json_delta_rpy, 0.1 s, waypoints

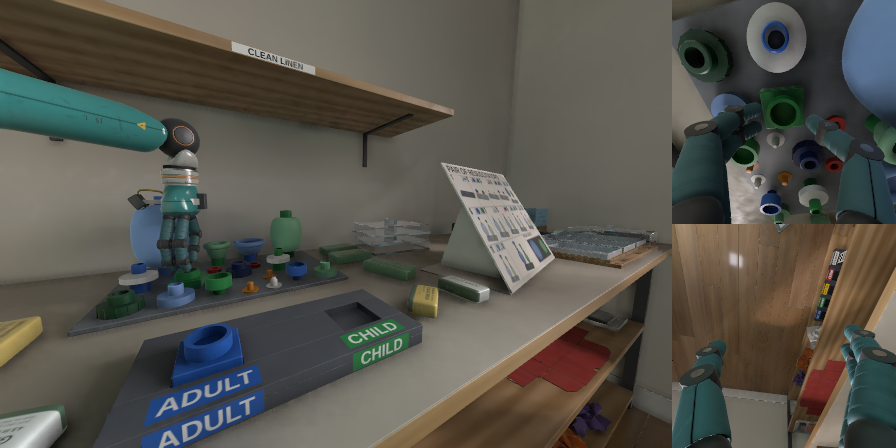R 426 -342 120, -1 0 -100, 55 84 0, 126, tips 0 -75 146, 12 74 147, -12 74 147. L 526 428 61, 0 0 -100, 88 48 0, 49, tips 0 34 145, 12 -32 147, -12 -33 146. Base. Camera 181 24 181, 96 26 -11, 26 -97 0

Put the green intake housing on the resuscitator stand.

{"right": {"position": {"x": 0.1, "y": -0.8, "z": 0.4}}, "left": {"position": {"x": 0.0, "y": 0.0, "z": -16.0}, "rotation": {"roll": 0.0, "pitch": -0.1, "yaw": 0.0}, "grip": 0.31, "thumb": {"thumb_x": 0.0, "thumb_y": -5.4, "thumb_z": -0.1}, "index": {"index_x": 0.0, "index_y": 6.0, "index_z": -0.5}, "middle": {"middle_x": 0.0, "middle_y": 5.5, "middle_z": 0.0}}, "base": {"forward": 0.0, "left": -0.1, "turn_left": 0.0}}
